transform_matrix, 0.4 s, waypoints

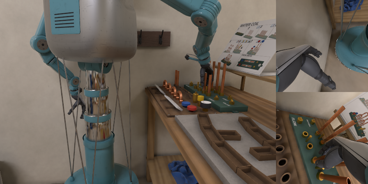R 431 -448 841, -13 3 -99, 92 -38 -13, 23, tips 15 28 125, 21 65 125, 4 66 125. L 71 255 622, -52 0 -85, -85 0 52, 96, tips 15 12 123, 21 -106 124, 4 -106 125. Base. Camera -720 -690 1078, 83 50 -25, 52 -85 0
right matrix: 0.380 0.915 -0.133 0.431 0.925 -0.380 0.026 -0.448 -0.026 -0.133 -0.991 0.841; gripper: 0.023; thumb: 0.015 0.028 0.125; index: 0.021 0.065 0.125; middle: 0.004 0.066 0.125
left matrix: 0.000 -0.854 -0.521 0.071 -1.000 0.000 0.001 0.255 -0.001 0.521 -0.854 0.622; gripper: 0.096; thumb: 0.015 0.012 0.123; index: 0.021 -0.106 0.124; middle: 0.004 -0.106 0.125
base: 0.000 0.000 0.000

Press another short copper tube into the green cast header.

right matrix: 0.380 0.915 -0.134 0.435 0.925 -0.379 0.032 -0.442 -0.022 -0.136 -0.990 0.920; index: 0.021 0.066 0.125; middle: 0.004 0.065 0.125
left matrix: 0.001 -0.855 -0.519 0.071 -1.000 -0.001 0.001 0.255 -0.001 0.519 -0.855 0.622
